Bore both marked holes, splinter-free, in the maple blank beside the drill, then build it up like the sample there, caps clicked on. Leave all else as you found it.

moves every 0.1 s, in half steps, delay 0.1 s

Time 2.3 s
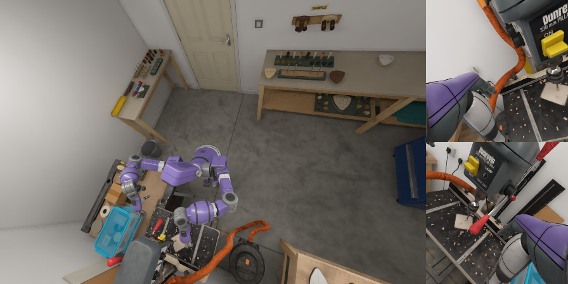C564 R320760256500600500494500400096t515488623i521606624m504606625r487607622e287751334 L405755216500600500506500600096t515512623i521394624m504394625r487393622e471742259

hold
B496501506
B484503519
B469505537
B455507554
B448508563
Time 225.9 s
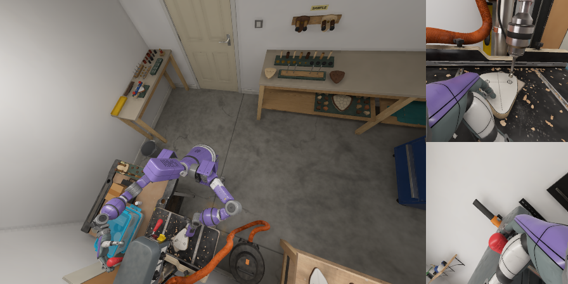C564 R326704195595509470471491405096t515487623i521605624m504606626r487606622e289759282 L371830212442581512513495599057t515502624i515404625m506457574r490460566e474776251

hold
hold
hold
hold
hold
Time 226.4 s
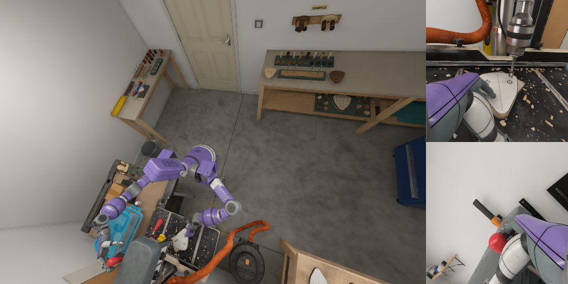C564 R326704195595509470471491405096t515487623i521605624m504606626r487606622e289759282 L371830212442581512513495599057t515502624i515404625m506457574r490460566e474776251

hold
hold
hold
Li499501501
Li498501501
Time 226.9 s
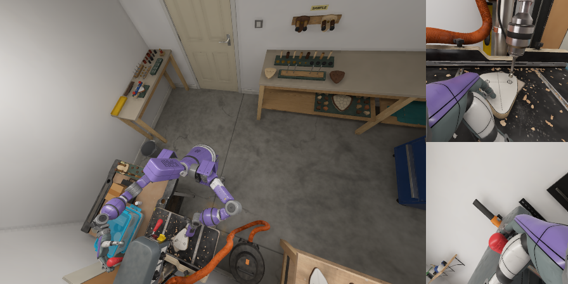C564 R326704195595509470471491405096t515487623i521605624m504606626r487606622e289759282 L371830212442581512513495599057t515502624i515404625m506457574r490460566e474776251

hold
hold
hold
hold
hold
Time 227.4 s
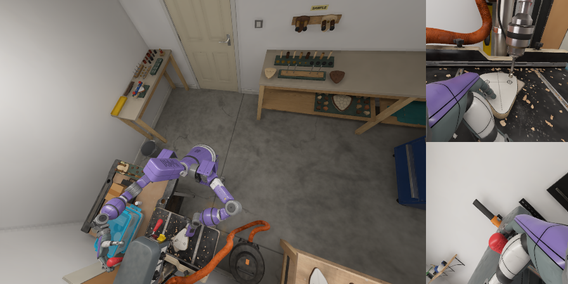C564 R326704195595509470471491405096t515487623i521605624m504606626r487606622e289759282 L371830212442581512513495599056t515502624i515405626m506457574r490460566e474776251

hold
Li499500499
hold
hold
hold
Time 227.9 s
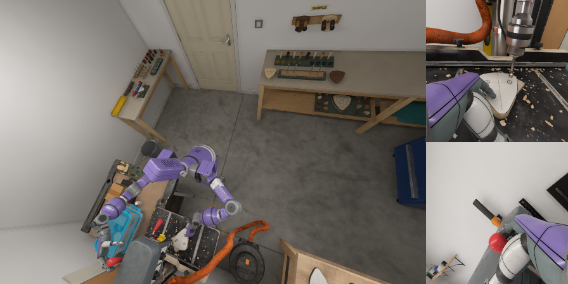C564 R326704195595509470471491405096t515487623i521605624m504606626r487606622e289759282 L371830212442581512513495599056t515502624i515404625m506457574r490460566e474776251

hold
hold
hold
Li499501500
hold
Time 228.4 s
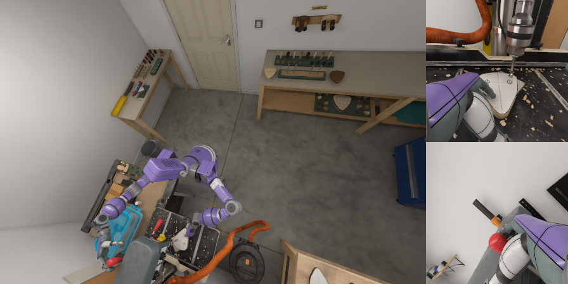C564 R326704195595509470471491405096t515487623i521605624m504606626r487606622e289759282 L371830212442581512514495599057t515502624i515404625m506457574r490460566e474776251

hold
hold
hold
R512502536489502506500
R522506573478502511500
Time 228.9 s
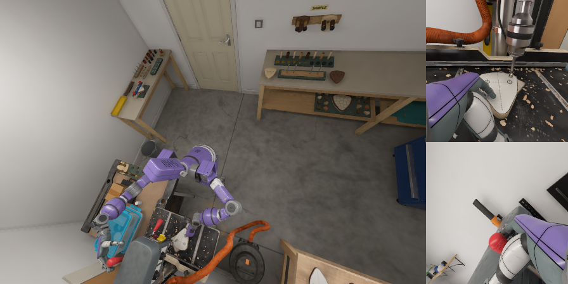C564 R326704195595509470471491405096t515487623i521605624m504606626r487606622e289759282 L371830212442581512513495599057t515502624i515404625m506457574r490460566e474776251

R524512585470500515500
R525516576470500515500
R527522566470498515500i501498501
R526528564471498517500
R521534561473498516500e462540535
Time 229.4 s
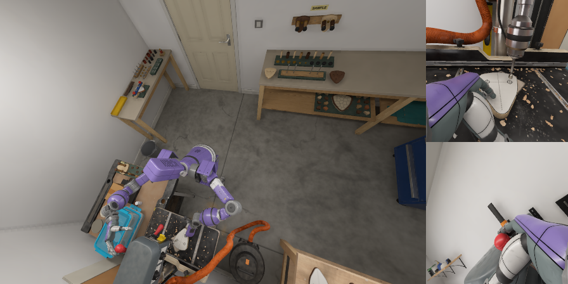C564 R331707213593512466472465410096t515487623i521607624m504606626r487606622e275772291 L371830212442581512513495599057t515502624i515404625m506457574r490460566e474776251

R521540559473498516500e463540539 Le502500500
R518546555473498516500i499498501
R517550552473498516500
R514558548473498516500i499500500
R514556544473498516500
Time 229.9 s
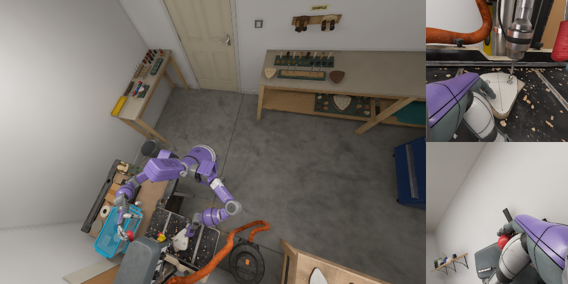C564 R336718228591517463479440423096t515487623i521604625m504608625r488608621e266784300 L372830212442581512513495599056t515502624i515405625m506457574r490460566e474776251

R513560540475498516500r500498501
R512562538475496518500i500501500m499498500
R512566534473496518500 Li499499501
R508566527475496516500m499497500r501497501
R506556517480498512500m500498500r501496501
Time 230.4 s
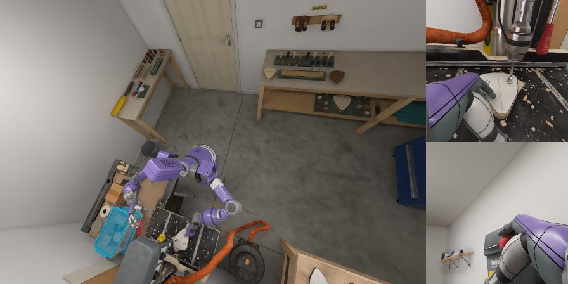C564 R339734239589521459491421440096t515487623i521605625m503607625r487609621e261797310 L372830212442581512513495599056t515502624i515405626m506457574r490460566e474776251

R504544511486498511500
R503530505491498508500 Li500497499
R502520502495498505500m501499500r500496501
R504518499495498503500m501500500 Li500497498
R504518499495498503500r500496501 Li499500499
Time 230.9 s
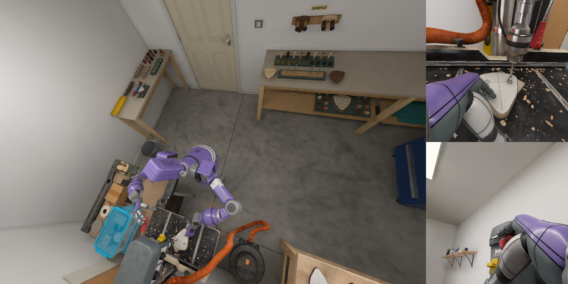C564 R340745242588523458498413450096t515487623i521604625m504606625r488608621e261805314 L371830212442581512513495599057t515502624i515404626m506457574r490460566e474776251

R502518500495498503500m500501500 Li499500499
R502516500497500505500 Li499501499
R502518500497500505500r500496501
R502518500495500505500
R502518498495498503500 Li498502501
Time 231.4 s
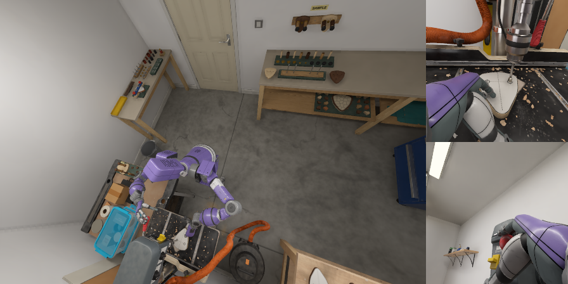C564 R340749242587524457502411455096t515487623i521604625m504606625r488607621e262810314 L371831212442581512513495599057t515502624i516403624m506457574r490460566e474776251

R502518498497498503500
R503518497497498503500e504514501
R502518498497500503500r499495502e505512503 Li498502501
R502518498495500503500e506518501
R502518498495500505500e509520496 Li499503500
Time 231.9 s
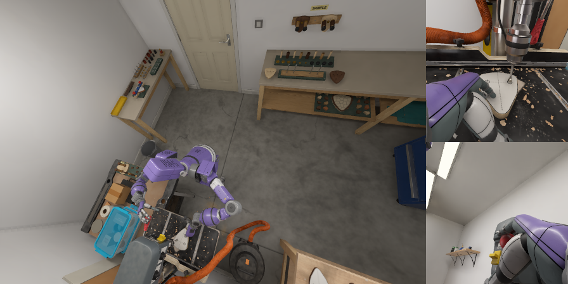C564 R341753242587524456505409459096t515487623i521604625m504606625r488608621e264815314 L371830212442581512513495599057t515502624i515403625m506457574r490460566e474776251

R501520496497498505500e509520496
R501520496497498503500r499494502e510520498
R501518496497500503500e510520498
R501518496497500505500e510520498
R502518498i500502499r499494501e508514500 Li498503501
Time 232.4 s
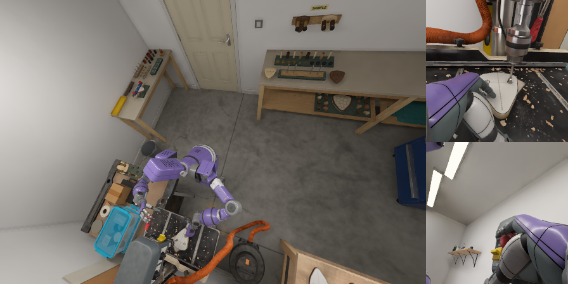C564 R341757241586525455508407464096t515487623i521604625m504606625r488607622e266820313 L371830212442581512513495599057t515502624i515404625m506457574r490460566e474776251

R502518498498500502500e505512503
R503518497500500502500i500503499
R503518497
R503520497503502503500r500496501
R503520497501502504500i500501500 Li499503500
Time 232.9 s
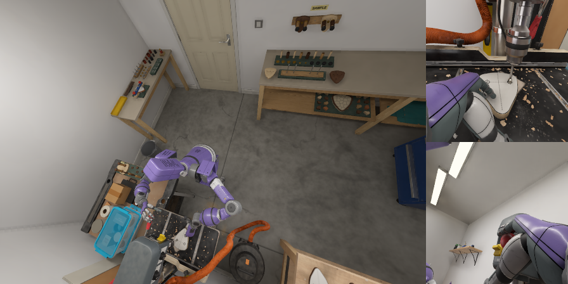C564 R342761241585526455511406466096t515487623i521606624m504606625r487606621e268823314 L371830212442581512513495599057t515502624i515404626m506457574r490460566e474776251

R504522499501502504500i500499500
R502522500
R502524500503502503500
R502524502503502503500
R502526500503502503500r500493503
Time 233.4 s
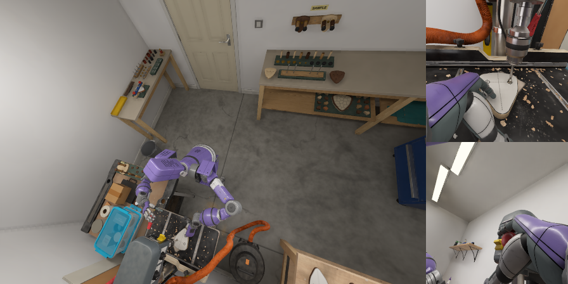C564 R342766242583529453513407467096t515487623i521606624m504606625r487609620e268826317 L371830212442581512513495599057t515502624i515404625m506457574r490460566e474776251

R504526499501502504500
R504526499501502504500r501490504
R503526497503502503500r501488504
R503526497503502503500r501486504
R503528497r501485504 Li499504500
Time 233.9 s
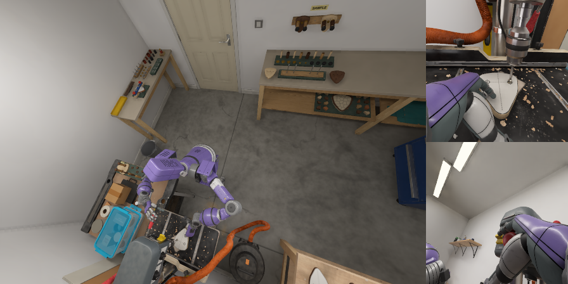C564 R342772242581531450515407467096t515487623i521606624m504606625r487612620e268828319 L371830212442581511513495599057t515502624i515404625m506457574r490460566e474776251

R503528497503500503500r501485504
R503526497503500503500r501484504
R501526496503502503500r501484505
R501528496505502503500r501484505
R501530496505502505500r501484505
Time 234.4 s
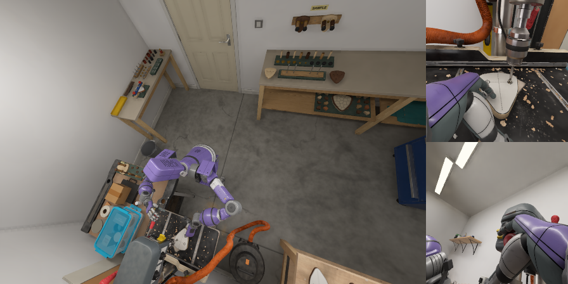C564 R342776241580533449517407467096t515487623i521606624m504606625r487610620e269830321 L371830212442581512513495599056t515502624i515405625m506457574r490460566e474776251

R503530495r501483504
R503530493503500503500r501482504
R503528493503500503500 Li499503501
R503522493r501482504
R503514495504500501500
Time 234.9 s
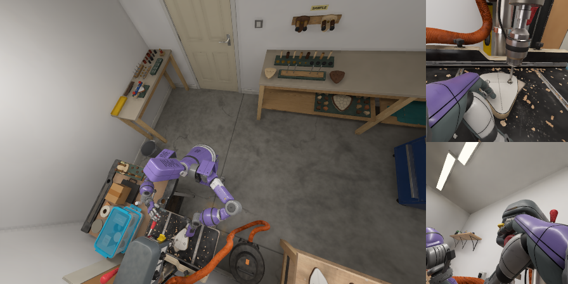C564 R342781240578535448520408467096t515487623i521606624m504606625r488608621e270832323 L371830212442581512513495599056t515502624i515405625m506457574r490460566e474776251

hold
Rr500483504
hold
Rr500486504
Rr500488503 Li498503501
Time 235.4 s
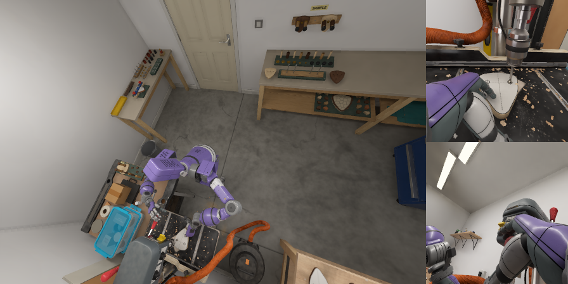C564 R342782240577535448520408467096t515488623i521606624m504606625r488604622e270832323 L372830212442581511513495599056t515502624i515405626m506457574r490460566e474776251

R500508498
R499512496504500501500r500491502
R499520494504502501500r500492502 Li499502500
R498524492502502502500
R498526492503502503500r499493502 Li499502499
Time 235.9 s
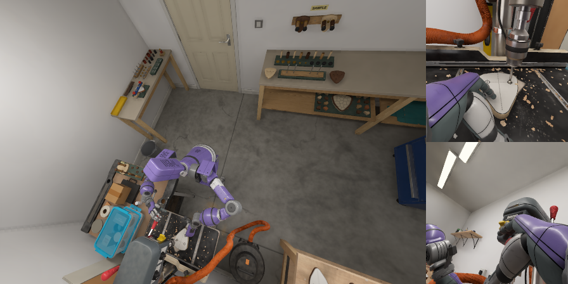C564 R342783240577537448521408466096t515487623i521606624m504606625r488603623e270833323 L371830212442581511513496599056t515502624i515405626m506457574r490460566e474776251

R498526490r499493502 Li499502499
R498528490505502503500r499493502e498500509
R500526490505502503500
R499526488503502503500r499492502
R497528486
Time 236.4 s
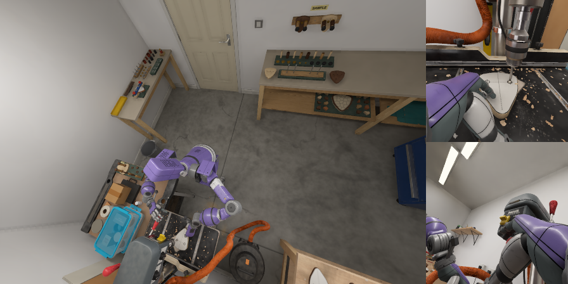C564 R341788238575539446523409466096t515487623i521606624m504606625r488607622e271834325 L371830212442581512513495599057t515502624i515404625m506457574r490460566e474776251

R497528486505502503500r498491502
R497526486
R497526486505504503500 Li499503501
R497528484
R497528484507502503500r497490503
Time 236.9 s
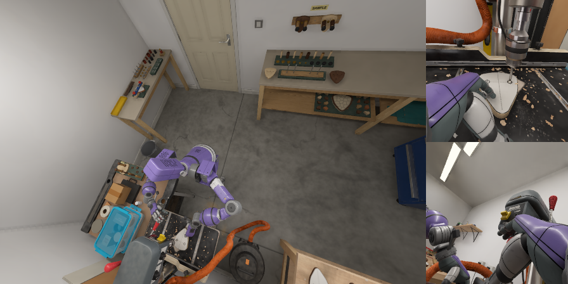C564 R341793236573540444525409467096t515487623i521606624m504606625r489608621e272836325 L372830212442581512513495599057t515502624i515404625m506457574r490460566e474776251

R496528482507502503500r497489503
R496528482507502503500
R496528482507502503500
R496528482r497489503
R496528480507502503500r496489503
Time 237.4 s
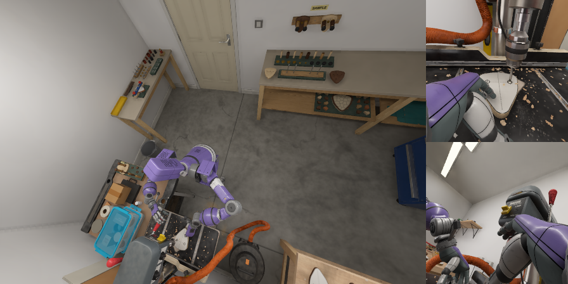C564 R340797234570543443527410466096t515488623i521606624m504606625r489608621e273837325 L372830212442581512513495599057t515502624i515404625m506457574r490460566e474776251

R494528481507502503500
R494526481507502503500
R493526479507502503500r496489504
R493526479
R493526479506502501500
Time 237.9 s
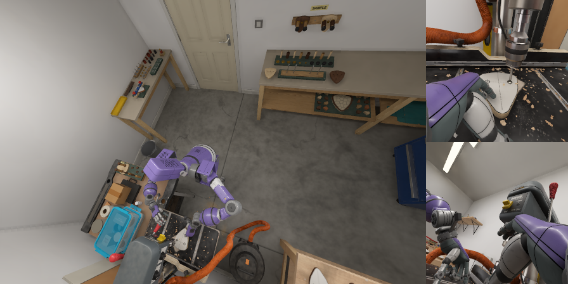C564 R339802231568545442530411466096t515488623i521606624m504606625r488607621e275839324 L372830212442581512513495599057t515502624i515404625m506457574r490460566e474776251

R493526477507502503500
R493526477
R493526477509502502500r496489503
R491526477509504502500
R491524479
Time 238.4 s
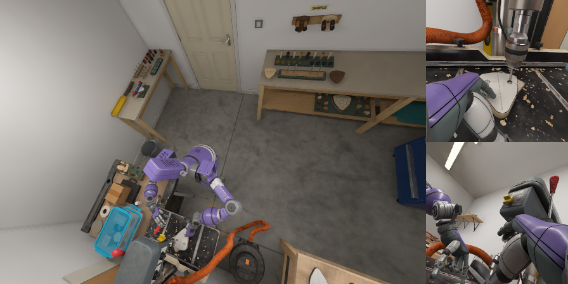C564 R338805228566547441532412465096t515488623i521606624m504606625r488607622e276840323 L372830212442581512513495599057t515502624i515404625m506457574r490460566e474776251

R492520481
R492520481506502501500r495490502
R492518481
R492518481508502500500
R492518481
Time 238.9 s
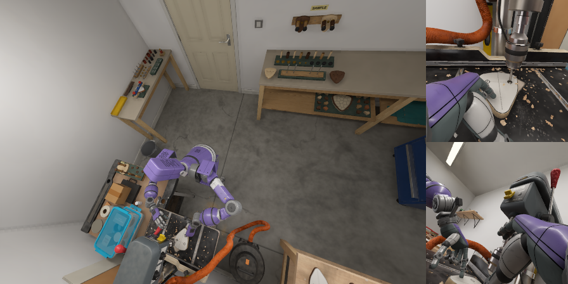C564 R337808225564549440534413465096t515488623i521606624m504606625r488605622e276840322 L372830212442581512513495599057t515502624i515404625m506457574r490460566e474776251

R492518481r496492502
R492516481506502499500r496493502
R492516481506504501500
R492516481r495494502
R490516482r495495502
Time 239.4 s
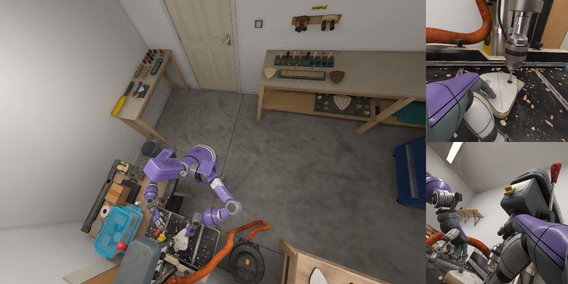C564 R337810223562550440535414464096t515487623i521606624m504606625r488604622e277841321 L372830212442581512513495599056t515502624i515404625m506457574r490460566e474776251

R490516482506502499500
R490514482506502501500
R490514482r496495502
R490514482506504499500
R490514482506504499500
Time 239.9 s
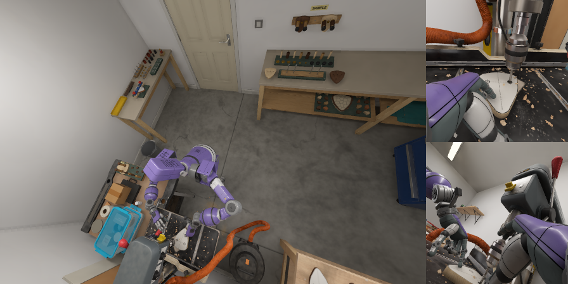C564 R335813220561552440536414463096t515487623i521606624m504606625r487606622e278841320 L372830212442581512513495599056t515502624i515404625m506457574r490460566e474776251

R490512482
R490512482506502501500
R490512482
R489514480506504499500r495495501
hold
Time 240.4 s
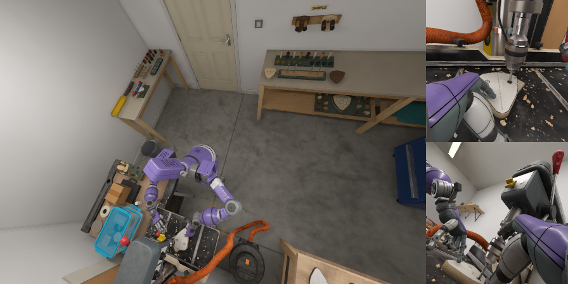C564 R335814218559553440538415462096t515487623i521606624m504606625r488606622e278841318 L372830212442581512513495599056t515502624i515404625m506457574r490460566e474776251

hold
R492506490
Rr495496501
hold
Rr495497501
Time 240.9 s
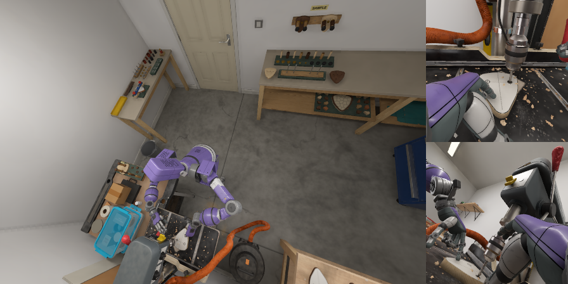C564 R334815217559553439537415462096t515487623i521606624m504606625r488606622e279841318 L372830212442581512513495599056t515502624i515405625m506457574r490460566e474776251

hold
hold
Rr496498501
hold
hold
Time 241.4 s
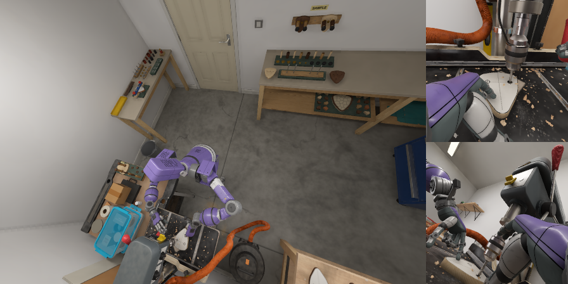C564 R334815217559554440537416461096t515487623i521606624m504606625r487606622e279841318 L372830212442581512513495599056t515502624i515405626m506457574r490460566e474776251

hold
hold
hold
Rr497498501
hold
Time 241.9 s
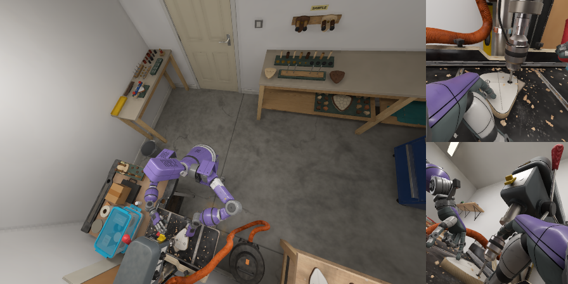C564 R334815217559554440537416461096t515487623i521606624m504606625r487607622e279841318 L372830212442581512513495599056t515502624i515405626m506457574r490460566e474776251

hold
Li499502500
hold
Rr498497500
Li499501500
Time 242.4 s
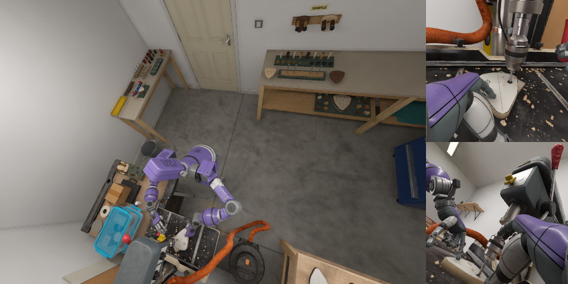C564 R334815216559554440537416461096t515487623i521606624m504606625r487607622e279841318 L372830212442581512513495599056t515502624i515405625m506457574r490460566e474776251

hold
hold
Li498501500
Rr498499501
hold
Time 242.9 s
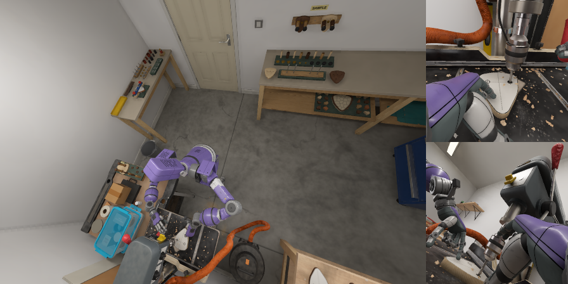C564 R334815216559554440537416461096t515487623i521606624m504606625r487606621e278841318 L372830212442581512513495599056t515502624i515405625m506457574r490460566e474776251

hold
hold
hold
Li499501500
hold
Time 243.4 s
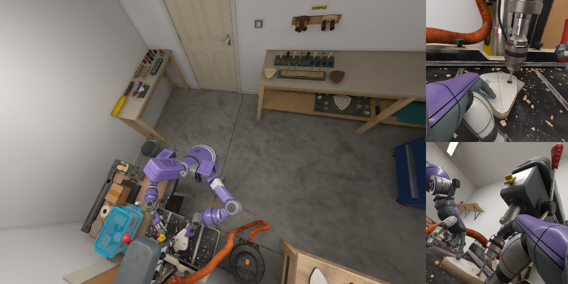C564 R334815216559554440537416461096t515487623i521606624m504606625r487607622e278841318 L372830212442581512513495599056t515502624i515405625m506457574r490460566e474776251

hold
hold
hold
hold
hold
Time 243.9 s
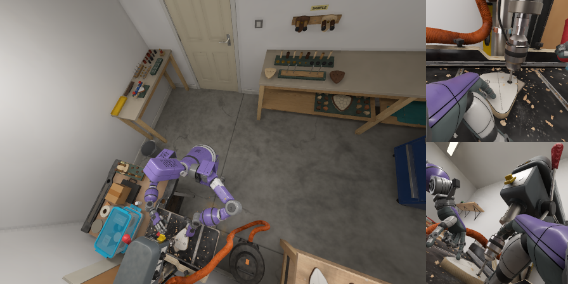C564 R334815216559554440537416461096t515487623i521606624m504606625r487607622e278841318 L372830212442581512513495599056t515502624i515405625m506457574r490460566e474776251

hold
hold
Li500500501
hold
hold
